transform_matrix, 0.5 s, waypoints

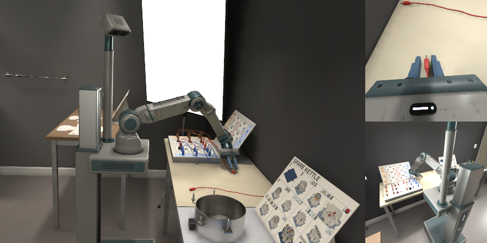R 670 28 36, 16 -79 -59, -98 -20 0, 23. Base. Camera 170 -1601 683, 11 97 -23, 99 -9 7
matrix: 0.119 -0.979 0.163 0.670 -0.573 -0.202 -0.794 0.028 0.811 0.001 -0.585 0.036; gripper: 0.023
base: 0.000 0.000 0.000

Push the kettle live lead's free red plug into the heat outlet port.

matrix: 0.121 -0.979 0.166 0.670 -0.572 -0.206 -0.794 0.027 0.811 0.001 -0.585 0.014
base: 0.000 0.000 -0.001
